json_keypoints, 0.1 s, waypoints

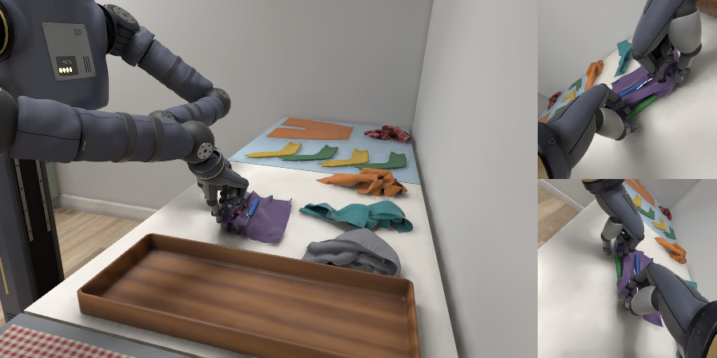R 479 -26 31, 0 3 -100, 17 98 3, 0, tips 16 41 123, 16 55 124, 7 45 63, -10 43 56, -22 42 51. L 432 78 22, 17 5 -98, -94 -29 -18, 8, tips 15 -31 125, 15 -64 126, 6 -44 75, -10 -40 66, -22 -39 59. Base. Camera 781 -744 401, -25 91 -34, 96 28 4
{"right": {"points": [478.3, -30.0, 150.6, 477.1, -35.8, 30.3, 480.6, -16.1, 31.0], "thumb": [16.2, 41.0, 123.0], "index": [16.3, 55.4, 124.3], "middle": [6.7, 44.6, 62.6], "ring": [-9.9, 42.6, 55.9], "little": [-21.6, 41.6, 50.8]}, "left": {"points": [410.9, 72.5, 139.8, 418.5, 74.2, 19.2, 445.0, 82.3, 24.3], "thumb": [15.0, -30.6, 124.6], "index": [15.0, -63.8, 125.7], "middle": [6.2, -43.9, 74.9], "ring": [-10.3, -39.9, 65.8], "little": [-21.5, -38.8, 59.4]}, "base": [0.0, 0.0, 0.000]}

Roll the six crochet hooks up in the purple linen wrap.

{"right": {"points": [479.1, -34.0, 150.3, 477.6, -39.9, 30.0, 481.2, -20.2, 30.7], "thumb": [17.0, 53.2, 118.4], "index": [18.5, 42.2, 119.1], "middle": [6.7, 44.7, 62.6], "ring": [-10.0, 42.6, 55.8], "little": [-21.2, 41.5, 50.9]}, "left": {"points": [409.8, 79.1, 138.3, 416.2, 80.8, 17.6, 442.9, 88.7, 22.5], "thumb": [15.2, -30.7, 124.6], "index": [14.4, -65.1, 125.4], "middle": [6.2, -43.6, 73.8], "ring": [-9.9, -40.3, 65.6], "little": [-20.9, -38.9, 58.1]}, "base": [0.0, 0.0, 0.001]}
